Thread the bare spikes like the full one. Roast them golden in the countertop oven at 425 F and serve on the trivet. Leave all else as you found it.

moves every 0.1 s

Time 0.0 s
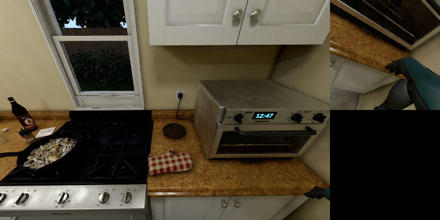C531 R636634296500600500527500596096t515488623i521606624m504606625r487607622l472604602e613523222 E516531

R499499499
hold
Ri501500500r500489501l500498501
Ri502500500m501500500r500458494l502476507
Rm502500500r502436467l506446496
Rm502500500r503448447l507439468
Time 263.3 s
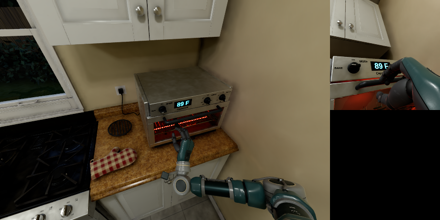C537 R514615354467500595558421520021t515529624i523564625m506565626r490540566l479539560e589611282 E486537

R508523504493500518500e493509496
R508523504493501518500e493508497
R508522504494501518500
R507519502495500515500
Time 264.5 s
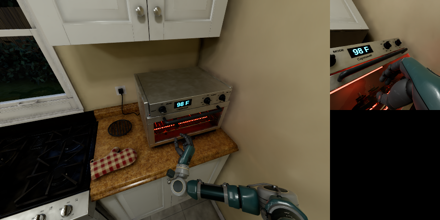C537 R518627357468500595580447527021t515529624i523564625m506565626r490540566l479539560e585616279 E486537

hold
hold
hold
hold
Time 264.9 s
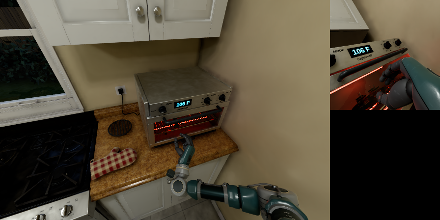C537 R518627357468500595580447527021t515529624i523564625m506565626r490540566l479539560e585616279 E486537

hold
hold
hold
hold
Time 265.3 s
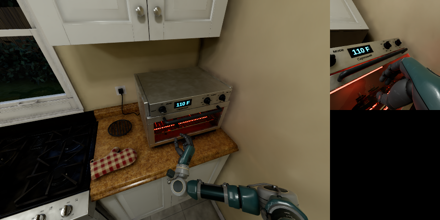C537 R518627357468500595580447527021t515529624i523564625m506565626r490540566l479539560e585616279 E486537

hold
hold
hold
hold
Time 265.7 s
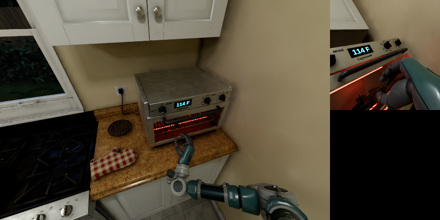C537 R518627357468500595580447527021t515529624i523564625m506565626r490540566l479539560e585616279 E486537

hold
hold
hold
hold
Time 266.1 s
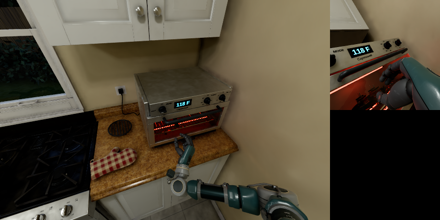C537 R518627357468500595580447527021t515529624i523564625m506565626r490540566l479539560e585616279 E486537

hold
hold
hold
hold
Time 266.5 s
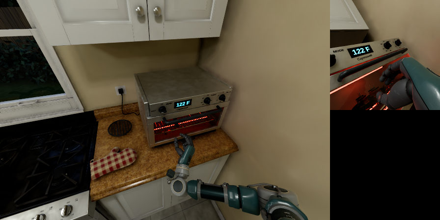C537 R518627357468500595580447527021t515529624i523564625m506565626r490540566l479539560e585616279 E486537

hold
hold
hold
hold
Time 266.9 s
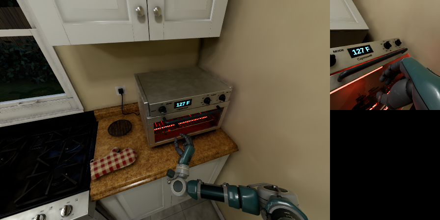C537 R518627357468500595580447527021t515529624i523564625m506565626r490540566l479539560e585616279 E486537

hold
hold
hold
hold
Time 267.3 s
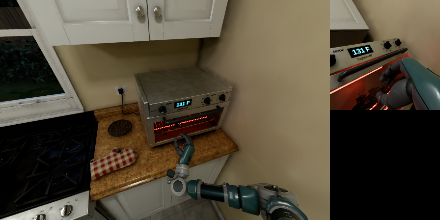C537 R518627357468500595580447527021t515529624i523564625m506565626r490540566l479539560e585616279 E486537

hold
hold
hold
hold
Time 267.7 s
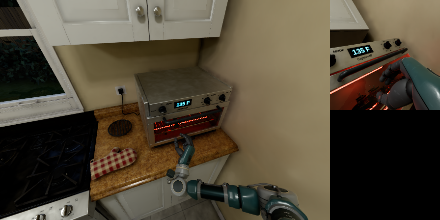C537 R518627357468500595580447527021t515529624i523564625m506565626r490540566l479539560e585616279 E486537

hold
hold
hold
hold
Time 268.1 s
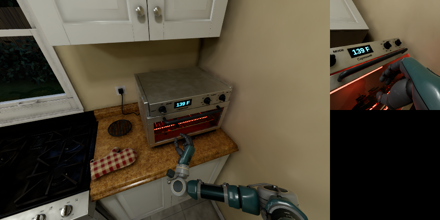C537 R518627357468500595580447527021t515529624i523564625m506565626r490540566l479539560e585616279 E486537

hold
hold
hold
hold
